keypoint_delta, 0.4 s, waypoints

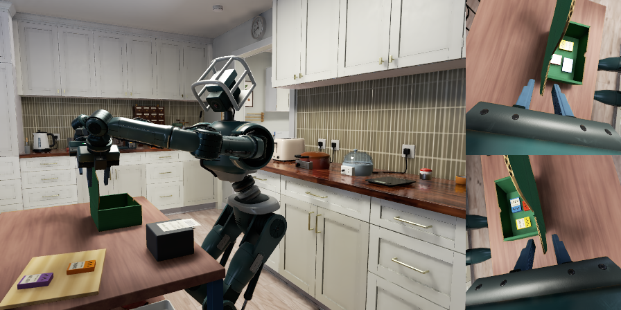R -569 194 1216, 25 88 -41, -86 1 -51, 35. L -422 188 968, -25 87 42, 87 0 50, 35. Base. Camera 364, 0 11 99, 100 0 0

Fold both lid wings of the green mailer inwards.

R504516492501501501502501500 L496517509 B500500500
